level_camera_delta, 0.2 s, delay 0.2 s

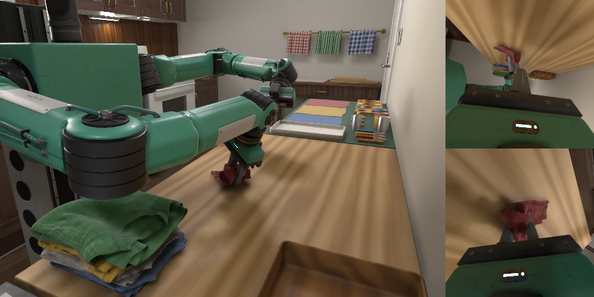R 29 324 749, -21 92 34, -48 -40 78, 25. L 141 218 924, -33 64 -70, 91 0 -42, 0. Base. Camera 352, 0 32 95, 100 1 0

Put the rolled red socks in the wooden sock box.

R508476479494497496503 L500500500500500500501 B500500500
